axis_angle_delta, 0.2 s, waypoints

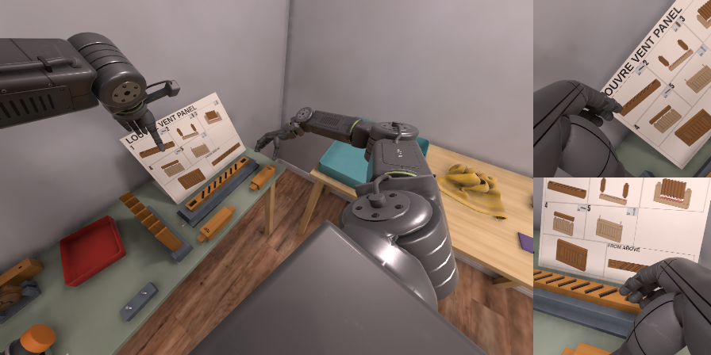R 513 -393 948, -15 65 -74, 97 23 0, 72, tips 13 -3 105, 18 81 106, 3 82 105, -10 82 102, -24 83 88. L 564 -76 1158, 0 0 -100, -100 0 0, 81, tips 13 10 103, 18 -89 104, 3 -90 105, -11 -90 102, -24 -88 86. Base. Head -41 50. Camera 112 -53 1435, 48 -42 -77, -65 -76 0

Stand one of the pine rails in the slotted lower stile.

right position: 0.0 0.0 0.0; gripper: 7.1; thumb: 0.0 0.1 0.0; index: 0.0 0.0 0.1; middle: 0.0 -0.1 0.0; ring: 0.0 -0.1 0.0; little: 0.0 0.2 -0.1
left position: 0.0 0.0 0.0
base: 0.0 0.0 0.0
